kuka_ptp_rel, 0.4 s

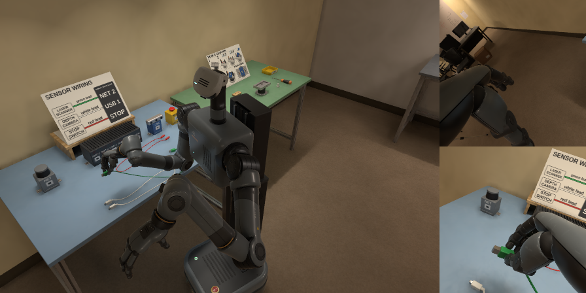R joints 3 8 -15 131 -34 -106 78, 479 -294 168, 37 3 -93, 30 -95 10, 6, tips 16 37 123, 25 61 125, 6 58 125, -14 43 56. L joints 26 52 15 129 57 -113 30, 497 346 342, 0 0 -100, -100 0 0, 96, tips 17 13 122, 29 -106 123, 6 -107 125, -18 -107 121. Torso joints 681. Base. Camera 573 869 1091, -42 -68 -60, -85 52 0

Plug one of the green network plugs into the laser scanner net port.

R: PTP_REL {A1 6.21, A2 -6.06, A3 8.64, A4 -6.85, A5 3.65, A6 -0.14, A7 7.80}
R: GRIP(0.0)
R: SET_middle({middle_x 0.0, middle_y -1.2, middle_z -0.8})
L: PTP_REL {A1 0.03, A2 0.01, A3 -0.08, A4 0.02, A5 -0.03, A6 0.01, A7 0.05}
